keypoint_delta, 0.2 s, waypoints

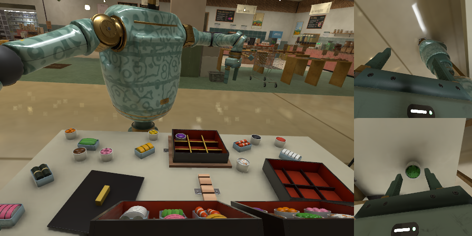R -320 388 179, 1 100 -1, -100 1 -7, 59. L 320 238 1072, -1 100 0, -62 0 -78, 110. Base. Camera 447, 3 42 91, 100 -7 0

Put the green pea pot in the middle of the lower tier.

R501513500 L500500500 B500500500
